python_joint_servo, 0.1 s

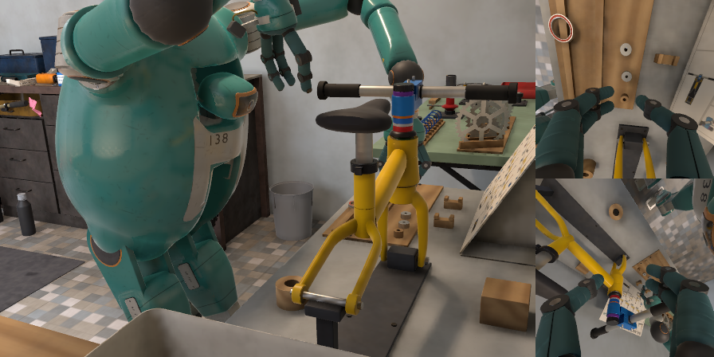R joints 101 54 -47 132 103 -95 -41, 318 -49 392, 16 22 -96, -81 59 0, 58, tips 0 -38 145, 12 37 147, -12 37 147. L joints 102 76 -113 113 -89 54 60, 415 296 118, -1 -1 -100, 99 10 -1, 29, tips 0 24 145, 12 -23 147, -12 -22 146. Torso joints 463. Base. Camera 743 -920 522, -47 83 -30, 88 47 -6
right.servo_j([1.771, 0.941, -0.817, 2.300, 1.803, -1.656, -0.717])
right.gripper.move(0.058)
right.move_thumb(0.000, -0.038, 0.145)
right.move_index(0.012, 0.037, 0.147)
right.move_middle(-0.012, 0.037, 0.147)
left.servo_j([1.775, 1.324, -1.974, 1.965, -1.551, 0.943, 1.046])
left.gripper.move(0.029)
left.move_thumb(0.000, 0.024, 0.145)
left.move_index(0.012, -0.023, 0.147)
left.move_middle(-0.012, -0.022, 0.146)
torso.move(0.463)
base.move(0.000, 0.000, 0.000)

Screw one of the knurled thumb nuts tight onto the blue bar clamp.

right.servo_j([1.773, 0.941, -0.816, 2.300, 1.804, -1.658, -0.716])
right.move_thumb(0.000, -0.037, 0.145)
left.servo_j([1.698, 1.276, -2.012, 1.911, -1.614, 0.851, 1.064])
left.move_middle(-0.012, -0.023, 0.147)
